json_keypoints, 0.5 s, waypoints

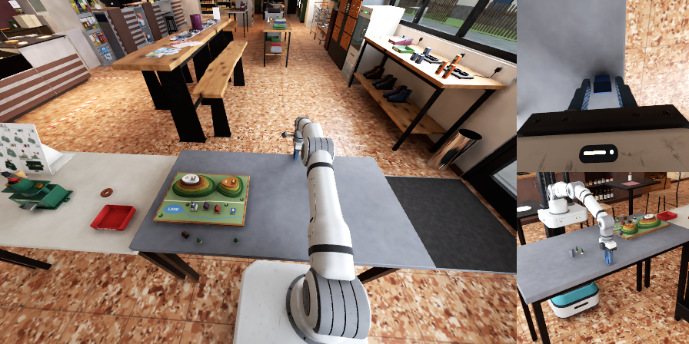R 810 -3 23, 0 0 -100, 100 3 0, 40. Base. Camera 3 157 746, 67 6 -74, 9 -100 0
{"arm": {"points": [810.0, -2.7, 142.9, 780.1, -3.4, 22.9, 840.0, -1.9, 22.9]}, "base": [0.0, 0.0, 0.000]}

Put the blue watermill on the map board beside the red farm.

{"arm": {"points": [809.3, -2.7, 143.6, 791.2, -3.1, 23.6, 828.1, -2.1, 23.7]}, "base": [0.2, 0.0, 0.000]}
